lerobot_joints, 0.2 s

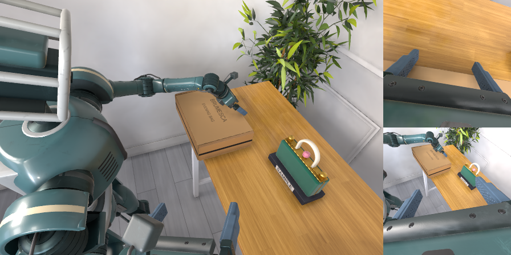R joints 92 102 -46 121 -36 70 -47, 309 -284 442, 49 75 -45, 87 -35 36, 110. L joints 47 41 -40 89 -146 69 36, 641 301 92, 68 4 -73, 9 -100 2, 110. Torso joints 486. Base. Camera 285 -415 777, 12 67 -73, 98 -21 -2
{"right_j1.pos": 92.0, "right_j2.pos": 101.9, "right_j3.pos": -45.8, "right_j4.pos": 121.3, "right_j5.pos": -35.8, "right_j6.pos": 70.3, "right_j7.pos": -46.7, "right_grip.pos": 100, "left_j1.pos": 47.1, "left_j2.pos": 40.9, "left_j3.pos": -40.3, "left_j4.pos": 89.0, "left_j5.pos": -146.1, "left_j6.pos": 69.3, "left_j7.pos": 36.5, "left_grip.pos": 100, "t1.pos": 485.7, "forward.pos": 0.0, "left.pos": 0.0, "turn_left.pos": 0.0}

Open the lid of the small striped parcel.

{"right_j1.pos": 92.0, "right_j2.pos": 101.9, "right_j3.pos": -45.8, "right_j4.pos": 121.3, "right_j5.pos": -35.9, "right_j6.pos": 70.4, "right_j7.pos": -46.7, "right_grip.pos": 100, "left_j1.pos": 47.0, "left_j2.pos": 41.0, "left_j3.pos": -40.4, "left_j4.pos": 89.1, "left_j5.pos": -145.8, "left_j6.pos": 69.5, "left_j7.pos": 36.4, "left_grip.pos": 100, "t1.pos": 485.6, "forward.pos": -0.1, "left.pos": 0.0, "turn_left.pos": 0.0}
